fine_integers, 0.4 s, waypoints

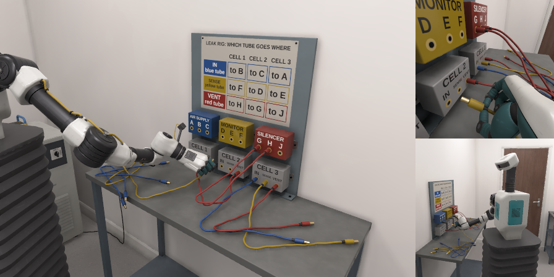R 334 -712 72, 52 -35 -78, -39 -91 15, 0, tips 18 36 106, 19 55 108, 6 45 63, -10 43 56, -22 42 51. Base. Camera -758 -977 636, 91 23 -36, 25 -97 1
33390,-71190,7247,26971,-4779,8747,0,1765,3595,10625,1929,5535,10787,645,4535,6332,-1005,4256,5599,-2182,4178,5119,0,0,0

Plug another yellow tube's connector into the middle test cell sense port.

33327,-76078,2899,27586,-6069,9812,0,1867,4611,10123,2020,4634,10284,646,4460,6311,-1055,4199,5643,-2142,4177,5116,-7,-1,2
